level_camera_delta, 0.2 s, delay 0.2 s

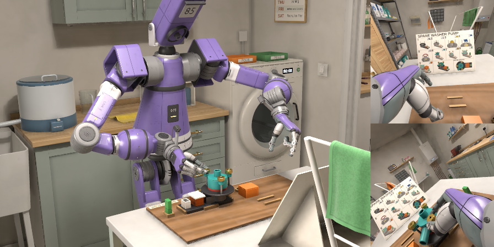R 54 546 1519, 91 35 -23, -25 0 -97, 7, tips 14 33 123, 16 65 126, 6 45 63, -10 43 55. L 330 500 1569, -33 88 -33, -71 0 71, 45, tips 15 -6 125, 15 -88 126, 6 -44 74, -10 -40 66. Base. Camera 665, -1 24 97, 100 3 0

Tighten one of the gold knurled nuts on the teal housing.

R498500498501502499493t500500500i499500500m500500500r500500500 L500500500500500500499t500500500i500500500m500500500r500500500
